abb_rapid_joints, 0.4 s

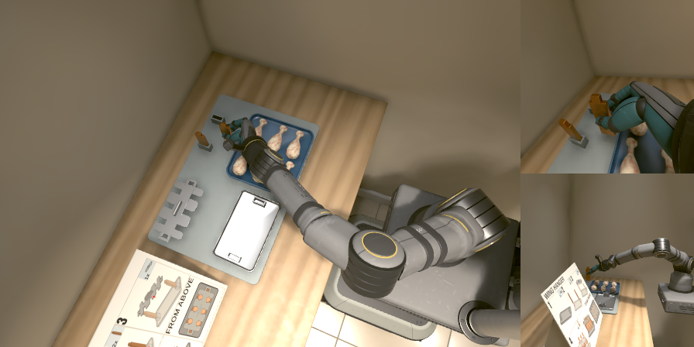R joints -52 62 -66 100 33 7 104, 639 -69 111, 80 6 -59, 1 -100 -9, 4, tips 12 29 104, 18 45 106, 3 46 105. Torso joints 576. Base. Camera 329 283 964, 20 -30 -93, -93 -37 -8
MoveAbsJ [-52.1,62.4,-65.8,100.2,33.2,7.0,103.6], vmax, fine, tool0;
g_MoveTo 3.7;
Set_thumb [12.4,29.1,104.2];
Set_index [17.6,44.7,105.5];
Set_middle [3.0,46.2,105.0];
Set_torso [575.6];
Set_base [0.0,0.0,0.0];

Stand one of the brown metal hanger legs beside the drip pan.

MoveAbsJ [-76.0,53.9,-73.2,119.9,35.0,10.0,106.4], vmax, fine, tool0;
g_MoveTo 0.0;
Set_thumb [13.9,40.3,100.8];
Set_index [16.9,37.9,102.9];
Set_middle [3.3,42.4,103.2];
Set_base [-0.2,0.0,0.0];
